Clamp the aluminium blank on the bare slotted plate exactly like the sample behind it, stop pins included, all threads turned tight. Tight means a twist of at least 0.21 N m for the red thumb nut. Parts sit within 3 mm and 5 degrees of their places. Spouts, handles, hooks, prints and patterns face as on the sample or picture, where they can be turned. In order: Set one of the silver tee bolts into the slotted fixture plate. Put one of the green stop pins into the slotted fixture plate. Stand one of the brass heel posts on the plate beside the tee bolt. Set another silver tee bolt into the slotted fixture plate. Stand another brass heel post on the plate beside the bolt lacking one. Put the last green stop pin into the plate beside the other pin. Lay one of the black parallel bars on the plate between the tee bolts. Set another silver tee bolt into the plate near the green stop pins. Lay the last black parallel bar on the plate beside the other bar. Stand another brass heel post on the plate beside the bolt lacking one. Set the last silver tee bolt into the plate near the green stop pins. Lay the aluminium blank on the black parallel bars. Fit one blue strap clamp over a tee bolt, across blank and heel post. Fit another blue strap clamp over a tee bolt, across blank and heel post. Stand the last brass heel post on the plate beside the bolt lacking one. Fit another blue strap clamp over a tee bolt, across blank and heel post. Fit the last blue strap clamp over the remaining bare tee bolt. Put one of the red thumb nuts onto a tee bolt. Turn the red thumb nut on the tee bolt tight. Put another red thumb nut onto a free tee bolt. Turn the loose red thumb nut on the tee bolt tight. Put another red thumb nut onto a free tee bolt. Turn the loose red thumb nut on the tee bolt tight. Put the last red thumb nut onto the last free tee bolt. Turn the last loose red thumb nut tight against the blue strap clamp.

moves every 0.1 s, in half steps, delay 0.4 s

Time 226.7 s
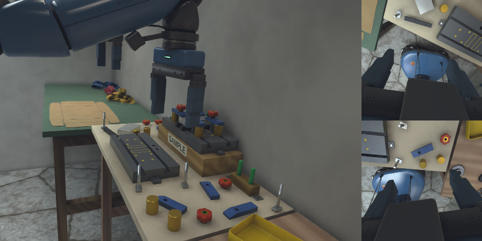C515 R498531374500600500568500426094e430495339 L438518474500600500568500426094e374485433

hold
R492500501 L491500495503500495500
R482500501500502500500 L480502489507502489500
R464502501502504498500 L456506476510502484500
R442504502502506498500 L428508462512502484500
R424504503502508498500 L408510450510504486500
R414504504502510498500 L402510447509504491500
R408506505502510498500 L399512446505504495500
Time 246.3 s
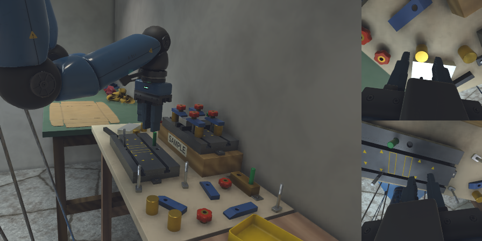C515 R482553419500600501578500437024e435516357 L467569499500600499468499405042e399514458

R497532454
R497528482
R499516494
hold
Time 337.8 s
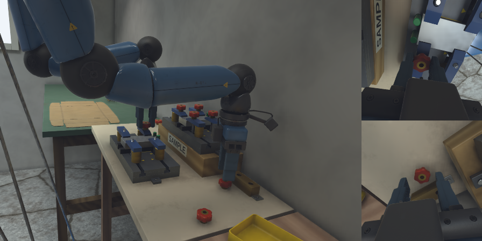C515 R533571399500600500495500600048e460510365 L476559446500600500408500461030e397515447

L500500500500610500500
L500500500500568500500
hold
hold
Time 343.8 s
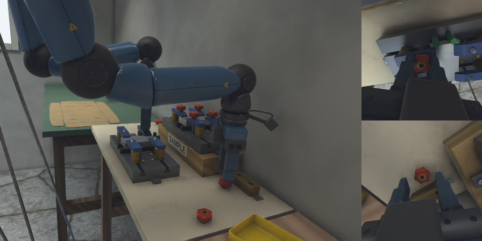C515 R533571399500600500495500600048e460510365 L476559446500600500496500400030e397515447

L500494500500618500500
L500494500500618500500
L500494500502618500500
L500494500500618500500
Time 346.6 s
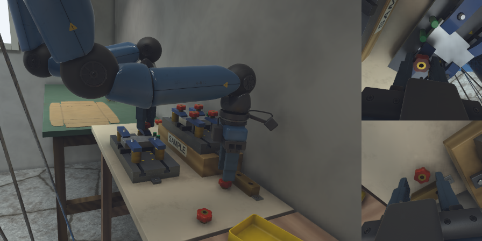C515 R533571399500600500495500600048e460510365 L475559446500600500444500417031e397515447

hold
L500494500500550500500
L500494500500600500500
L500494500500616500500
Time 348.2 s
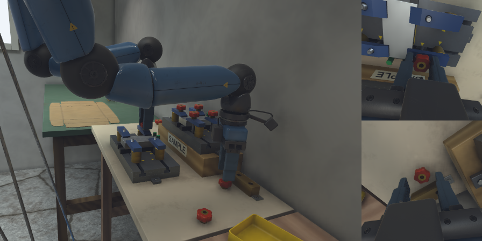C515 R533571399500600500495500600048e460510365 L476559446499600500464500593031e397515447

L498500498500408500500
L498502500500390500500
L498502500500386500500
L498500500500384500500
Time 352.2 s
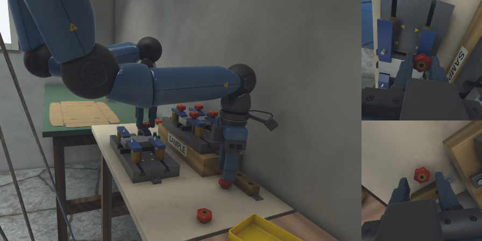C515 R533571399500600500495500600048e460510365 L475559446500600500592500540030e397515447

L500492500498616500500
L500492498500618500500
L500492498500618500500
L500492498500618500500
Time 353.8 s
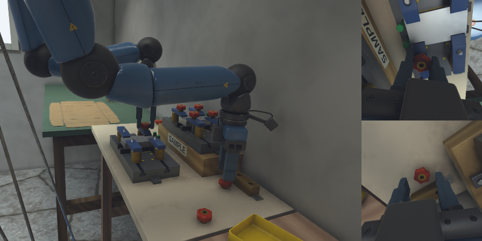C515 R533571399500600500495500600048e460510365 L476559446500600500400500504030e397515447

hold
hold
hold
L500494498500550498500
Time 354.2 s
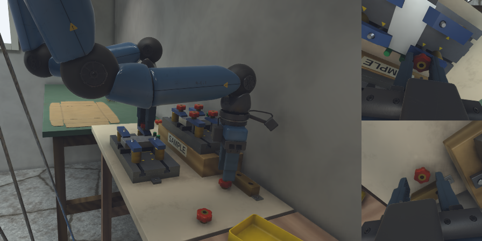C515 R533571399500600500495500600048e460510365 L476559446500600500435500576030e397515447

L500494498500592498510
L500494500500568500509
L500494500500516500500
L498496498500456500500
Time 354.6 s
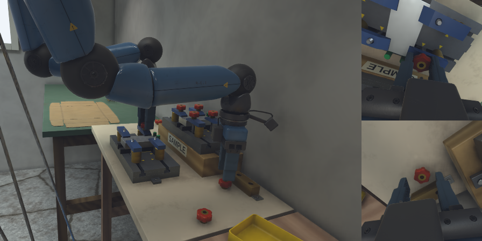C515 R533571399500600500495500600048e460510365 L476559446500600500442500581030e397515447

L496500499500414500500
L498502500500420500500
L498502502500446500500
L500500500500460500500
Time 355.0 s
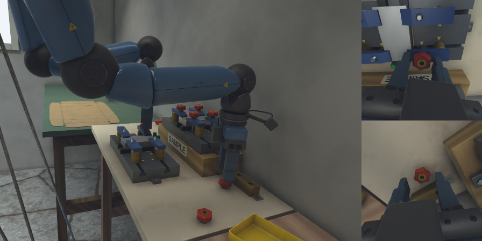C515 R533571399500600500495500600048e460510365 L476559446500600500472500596039e397515447

L500500500500462500500
L500500500500462500500
L498500500500458500500
L498500500500430500500
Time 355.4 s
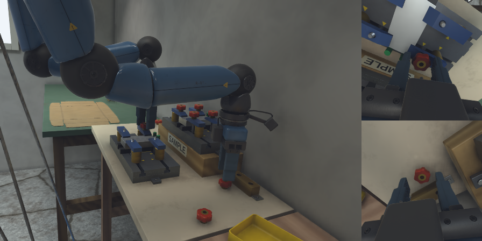C515 R533571399500600500495500600048e460510365 L475559446500600500428500569039e397515447

L500500500500402500500
L500500500500390500500
L500498500500386500500
L500500500500384500500
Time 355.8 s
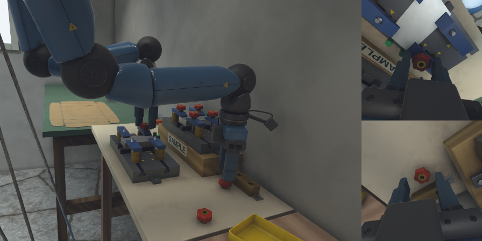C515 R533571399500600500495500600048e460510365 L475559446500600500409500541039e397515447

L500500500500384500500
L500500498500386500500
L500500498500386500500
L500500500500386500500
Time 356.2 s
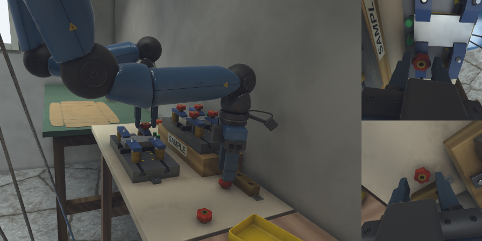C515 R533571399500600500495500600048e460510365 L475559446500600500409500459039e397515447

L500500500500386500500
L500500500500384500500
L500500500500386500500
L500500500500386500500
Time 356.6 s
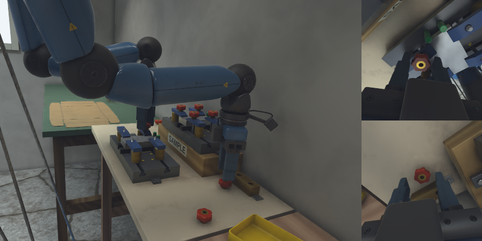C515 R533571399500600500495500600048e460510365 L475559446500600500474500404039e397515447

L498500500500386500500
L498500500500384500500
L500500500500390500500
L500500500500418498500
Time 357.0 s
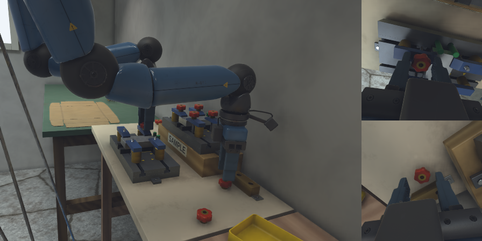C515 R533571399500600500495500600048e460510365 L476559446500600500557500418039e397515447

L500498500500446498500
L500498500500460500500
L500500500500462500500
L500500500500462500500
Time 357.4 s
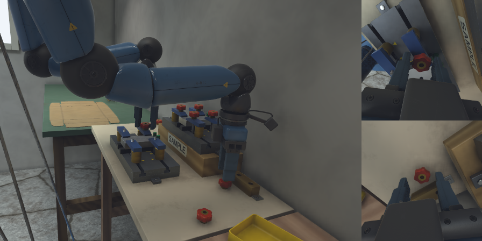C515 R533571399500600500495500600048e460510365 L476559446500600500599500487039e397515447

L500500500500458500500
L500500500500432500500
L500500500500402500500
L500500500500388500500
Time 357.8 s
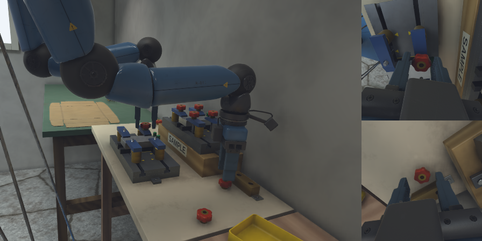C515 R533571399500600500495500600048e460510365 L475560446500600500598500519039e397515447

L500500500500394500494
L500500500500432500500
L500500500500474500500
L498500500500490500500
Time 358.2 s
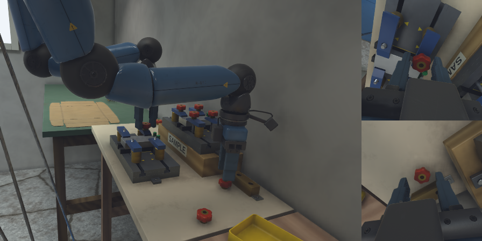C515 R533571399500600500495500600048e460510365 L476560446500600500570500571039e397515447

L498498500500490500494
L500498500500490500500
L500500500500488500494
L500500498500488500500
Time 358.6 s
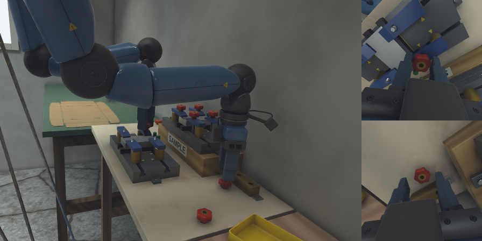C515 R533571399500600500495500600048e460510365 L476560446500600500534500594033e397515447

L500498498500490500500
L500498500500494500500
L500496500
hold
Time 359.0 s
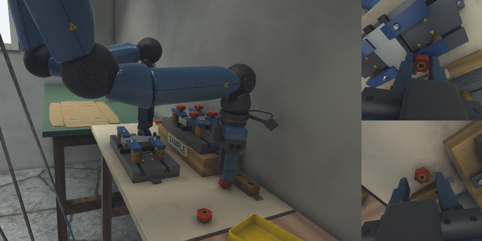C515 R533571399500600500495500600048e460510365 L476560446500600500526500597031e397515447

L500494500
L500492500500502500500
L500492500500510500500
L500492500500550500500
L500492500500588500500
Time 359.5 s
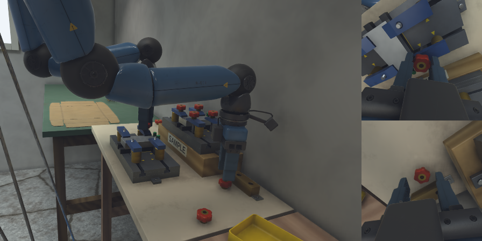C515 R533571399500600500495500600048e460510365 L475560446500600500522500597031e397515447

L500492500500580500500
L500492500500554500500
L500492500500542500500
L500492500500540500500
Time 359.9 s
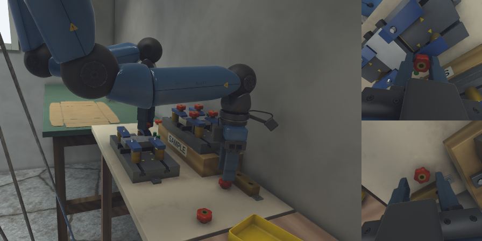C515 R533571399500600500495500600048e460510365 L476560446500600500547500588031e397515447

L500492500500538498500
L500492500500544498500
L498492498500572500500
L498492498500602500500
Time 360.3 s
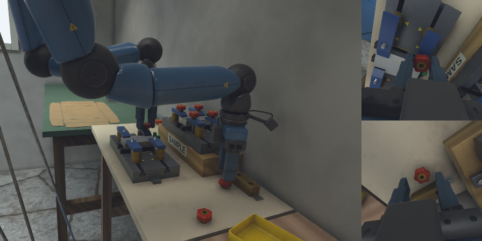C515 R533571399500600500495500600048e460510365 L476560446500600500577501564031e397515447

L498492498500614500500
L498492500500616500500
L500492500500618500500
L500492498500612500500
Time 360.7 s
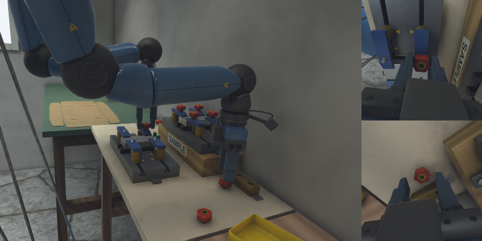C515 R533571399500600500495500600048e460510365 L476560446500600500598500518031e397515447

L500492498500584500500
L500492500500556500500
L500492500500542500500
L500492500500538500500
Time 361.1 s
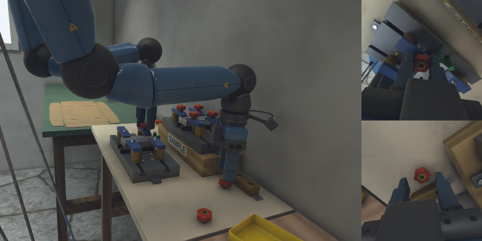C515 R533571399500600500495500600048e460510365 L476560446500600500582500443031e397515447

L500492500500540500500
L500492500500540500500
L498492500500540500500
L498494498500540500500
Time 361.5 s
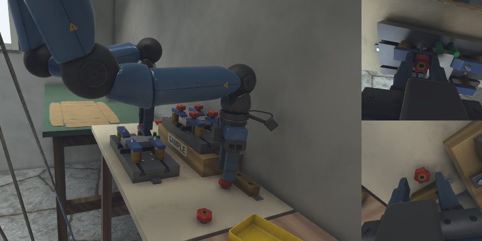C515 R533571399500600500495500600048e460510365 L476560446500600500542500409031e397515447

L498494498500538500500
L498494500500540500504
L498494500500540500500
L498498500500490500500
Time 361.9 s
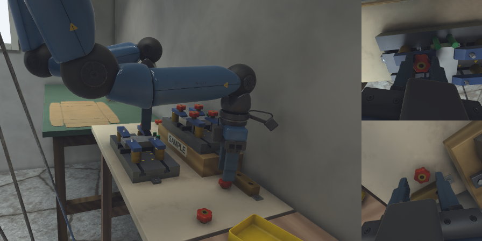C515 R533571399500600500495500600048e460510365 L476559446500600500513500401030e397515447

hold
hold
hold
hold
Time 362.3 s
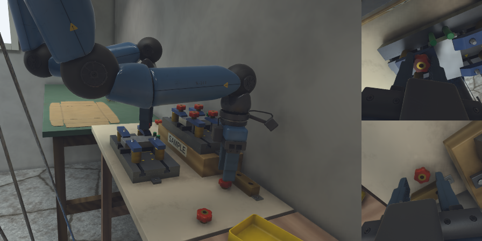C515 R533571399500600500495500600048e460510365 L476559446500600500489500401030e397515447

L498498500500530500500
L498500500500562500500
L498500500500574500500
L498500500500570500500
L500500500500544500500
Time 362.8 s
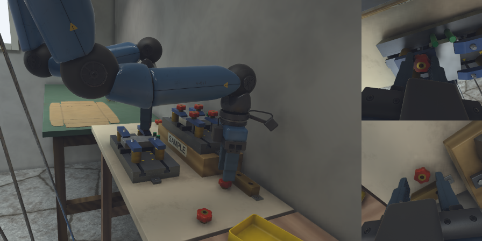C515 R533571399500600500495500600048e460510365 L476559446500600500496500400030e397515447

L500500500500518500500
hold
hold
L500500500500546500500
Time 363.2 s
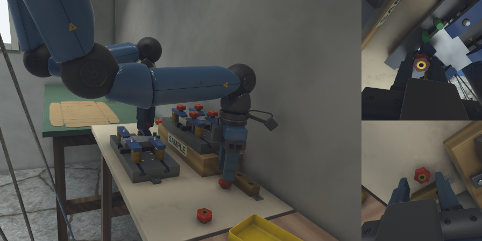C515 R533571399500600500495500600048e460510365 L475559446500600500453500412030e397515447

L500500500500580500500
L500500500500558500504
L500500500500522500500
hold
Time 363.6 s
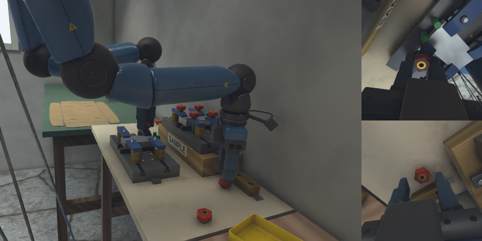C515 R533571399500600500495500600048e460510365 L476559446500600500443500418031e397515447

L500498500500504500504
hold
hold
hold
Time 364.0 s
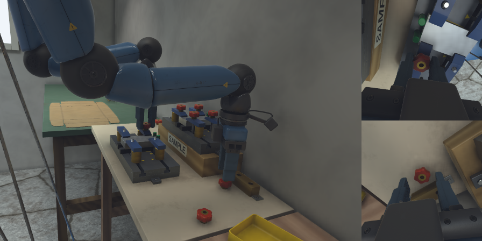C515 R533571399500600500495500600048e460510365 L476560446500600500419500441030e397515447

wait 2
L500500500500544500500
L500500500500580500500
L500500500500560500500
L500500500500524500504
hold
L500500500500502500504
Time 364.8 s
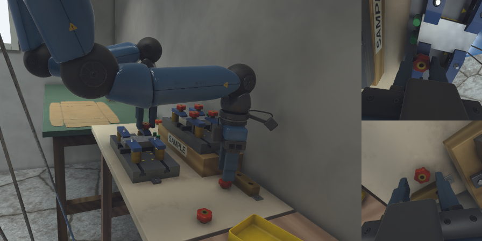C515 R533571399500600500495500600048e460510365 L476560446500600500409500459031e397515447

hold
hold
hold
hold
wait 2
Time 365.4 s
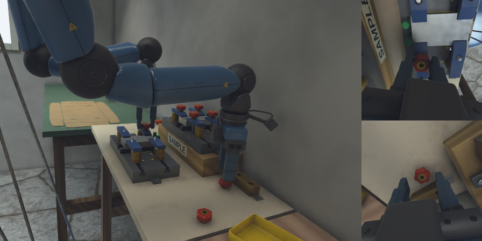C515 R533571399500600500495500600048e460510365 L476560446500600500403500477031e397515447

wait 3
L502500500500528500490
L502500500500550500500
L500500500500536500500
L500500502502514500500
hold
hold
L502500500500504500500
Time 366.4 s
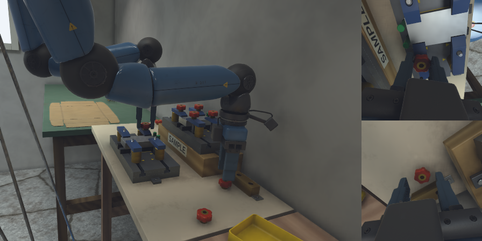C515 R533571399500600500495500600048e460510365 L476560446500600500400500495030e397515447

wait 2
L500500500500530500500
L500500500500552500500
L502500500500542500500
hold
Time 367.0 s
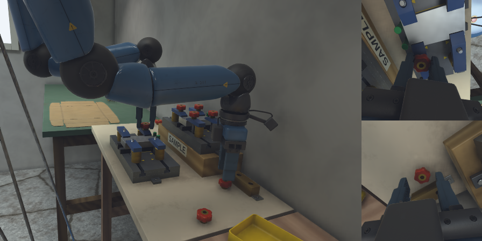C515 R533571399500600500495500600048e460510365 L476560446500600500400500500030e397515447

hold
hold
R500508500500494500500
R502516500500488500500
